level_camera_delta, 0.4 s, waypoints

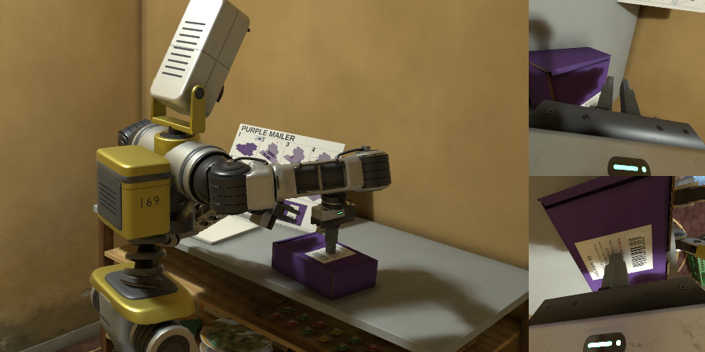R 204 681 1705, 1 100 1, -80 2 -60, 0. L 107 623 1785, 72 44 54, 35 -90 27, 13. Base. Camera 768, 1 28 96, 100 -5 0

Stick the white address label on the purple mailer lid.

R500497500500500500500 L486490584500500499547 B500500500
